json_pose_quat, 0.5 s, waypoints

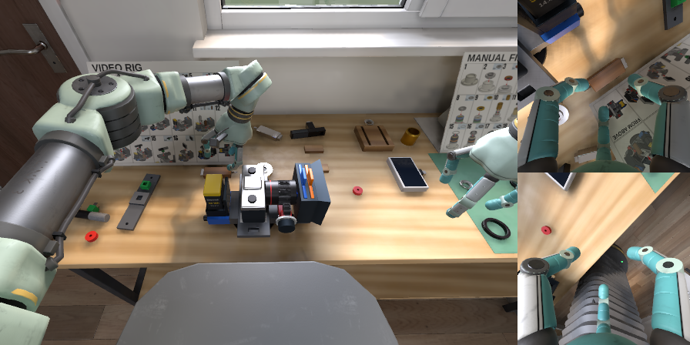R 355 -398 191, -1 0 -100, -98 -17 1, 78, tips 0 -47 147, 41 23 147, -41 24 146. L 581 84 78, 0 32 -95, 1 95 32, 61, tips 0 48 147, 29 -17 146, -29 -17 146. Base. Head -1 49. Camera 103 -4 567, 65 -1 -76, -2 -100 0
{"right": {"position": [0.355, -0.398, 0.191], "rotation": [0.003, 0.766, -0.642, -0.004], "gripper": 0.078, "thumb": [0.000, -0.047, 0.147], "index": [0.041, 0.023, 0.147], "middle": [-0.041, 0.024, 0.146]}, "left": {"position": [0.581, 0.084, 0.078], "rotation": [0.001, 0.004, 0.987, 0.164], "gripper": 0.061, "thumb": [0.000, 0.048, 0.147], "index": [0.029, -0.017, 0.146], "middle": [-0.029, -0.017, 0.146]}, "base": [0.000, 0.000, 0.000], "head": [-0.018, 0.860]}

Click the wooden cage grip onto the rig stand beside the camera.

{"right": {"middle": [-0.041, 0.024, 0.147]}, "left": {"position": [0.582, 0.090, 0.058], "gripper": 0.064, "thumb": [0.000, 0.053, 0.146], "index": [0.029, -0.016, 0.147], "middle": [-0.029, -0.016, 0.146]}, "base": [0.001, -0.001, 0.000], "head": [-0.012, 0.859]}
